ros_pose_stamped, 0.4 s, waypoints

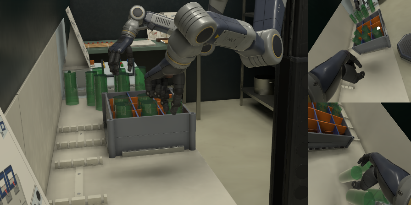R 514 -235 154, 0 0 -100, 77 64 0, 62, tips 15 8 124, 24 85 126, 6 85 125, -10 40 66, -21 39 60. L 465 455 192, 0 0 -100, -42 91 0, 5, tips 15 -32 124, 16 -61 125, 6 -43 74, -10 -40 66, -21 -39 60. Base. Camera 653 1382 475, -15 -95 -27, -99 17 -3
right_pose: {position: {x: 0.5136, y: -0.2350, z: 0.1538}, orientation: {x: -0.422, y: -0.906, z: 0.001, w: 0.000}}
right_gripper: {position: 0.0619}
right_thumb: {thumb_x: 0.0148, thumb_y: 0.0083, thumb_z: 0.1243}
right_index: {index_x: 0.0241, index_y: 0.0854, index_z: 0.1255}
right_middle: {middle_x: 0.0065, middle_y: 0.0849, middle_z: 0.1254}
right_ring: {ring_x: -0.0101, ring_y: 0.0398, ring_z: 0.0663}
right_little: {little_x: -0.0215, little_y: 0.0390, little_z: 0.0596}
left_pose: {position: {x: 0.4649, y: 0.4554, z: 0.1919}, orientation: {x: -0.216, y: 0.976, z: -0.001, w: 0.000}}
left_gripper: {position: 0.0054}
left_thumb: {thumb_x: 0.0151, thumb_y: -0.0320, thumb_z: 0.1237}
left_index: {index_x: 0.0158, index_y: -0.0614, index_z: 0.1251}
left_middle: {middle_x: 0.0061, middle_y: -0.0435, middle_z: 0.0739}
left_ring: {ring_x: -0.0100, ring_y: -0.0404, ring_z: 0.0658}
left_little: {little_x: -0.0214, little_y: -0.0388, little_z: 0.0596}
base: {forward: 0.0000, left: 0.0000, turn_left: 0.000}

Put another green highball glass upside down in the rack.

right_pose: {position: {x: 0.5135, y: -0.2351, z: 0.1288}, orientation: {x: -0.422, y: -0.907, z: 0.002, w: -0.001}}
right_gripper: {position: 0.0470}
right_thumb: {thumb_x: 0.0154, thumb_y: 0.0192, thumb_z: 0.1238}
right_index: {index_x: 0.0231, index_y: 0.0790, index_z: 0.1250}
right_middle: {middle_x: 0.0065, middle_y: 0.0778, middle_z: 0.1249}
right_ring: {ring_x: -0.0102, ring_y: 0.0407, ring_z: 0.0655}
right_little: {little_x: -0.0213, little_y: 0.0390, little_z: 0.0586}
left_pose: {position: {x: 0.4649, y: 0.4556, z: 0.1918}, orientation: {x: -0.216, y: 0.976, z: -0.001, w: 0.000}}
left_gripper: {position: 0.0051}
left_thumb: {thumb_x: 0.0151, thumb_y: -0.0318, thumb_z: 0.1237}
left_index: {index_x: 0.0149, index_y: -0.0604, index_z: 0.1249}
left_middle: {middle_x: 0.0065, middle_y: -0.0435, middle_z: 0.0734}
left_ring: {ring_x: -0.0100, ring_y: -0.0403, ring_z: 0.0658}
left_little: {little_x: -0.0214, little_y: -0.0389, little_z: 0.0592}
base: {forward: -0.0007, left: -0.0003, turn_left: 0.000}
